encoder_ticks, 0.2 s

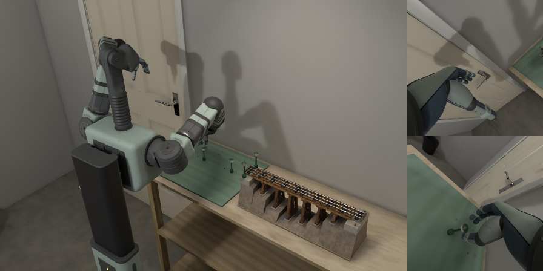R joints 108 -2 24 72 -12 -20 -60, 565 34 955, 1 1 -100, 32 95 1, 31, tips 12 17 104, 20 61 105, 5 60 105, -9 34 55. L joints 161 -14 -54 100 -58 -28 6, 482 328 1309, 0 0 -100, -100 0 0, 81, tips 13 10 103, 18 -89 104, 3 -89 105, -11 -90 102. Torso joints 824. Base. Camera -814 -1076 2092, 67 53 -52, 60 -80 -6
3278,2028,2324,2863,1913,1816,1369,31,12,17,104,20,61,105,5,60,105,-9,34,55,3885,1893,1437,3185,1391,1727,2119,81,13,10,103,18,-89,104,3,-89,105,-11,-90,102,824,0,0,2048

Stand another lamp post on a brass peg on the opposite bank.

3252,2022,2319,2846,1909,1826,1363,22,12,22,104,20,56,105,5,55,105,-9,34,55,3884,1894,1437,3185,1391,1727,2119,81,13,10,103,18,-89,104,3,-89,105,-11,-90,102,824,0,0,2048
